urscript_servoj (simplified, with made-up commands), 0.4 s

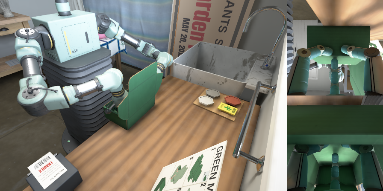R joints 71 29 -79 101 -130 96 70, 481 -54 791, 1 27 -96, -87 47 13, 35, tips 0 -26 146, 22 12 146, -22 13 147. L joints 40 43 -42 98 -92 78 38, 470 102 838, -2 -89 -46, 86 22 -46, 27, tips 0 24 141, 14 -8 138, -21 -13 141. Torso joints 283. Base. Camera 931 -494 1362, -49 63 -60, 79 61 0
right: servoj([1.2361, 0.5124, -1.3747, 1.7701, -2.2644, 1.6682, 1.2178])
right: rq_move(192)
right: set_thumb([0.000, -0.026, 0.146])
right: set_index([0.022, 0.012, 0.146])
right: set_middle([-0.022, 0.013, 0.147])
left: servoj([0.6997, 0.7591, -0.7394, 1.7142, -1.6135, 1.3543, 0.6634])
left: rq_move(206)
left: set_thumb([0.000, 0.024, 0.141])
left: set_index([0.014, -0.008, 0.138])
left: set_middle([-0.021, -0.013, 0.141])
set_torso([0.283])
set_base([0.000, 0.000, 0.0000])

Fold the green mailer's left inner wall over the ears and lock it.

right: servoj([1.2128, 0.5127, -1.3767, 1.7537, -2.2642, 1.6472, 1.2056])
right: rq_move(169)
right: set_thumb([0.000, -0.033, 0.149])
right: set_index([0.034, 0.012, 0.150])
right: set_middle([-0.023, 0.013, 0.147])
left: servoj([0.8221, 0.7494, -0.8819, 1.7961, -1.8821, 1.3900, 0.9000])
left: rq_move(127)
left: set_thumb([0.000, 0.040, 0.146])
left: set_index([0.036, -0.021, 0.147])
left: set_middle([-0.042, -0.024, 0.148])
set_base([0.000, 0.000, 0.0001])
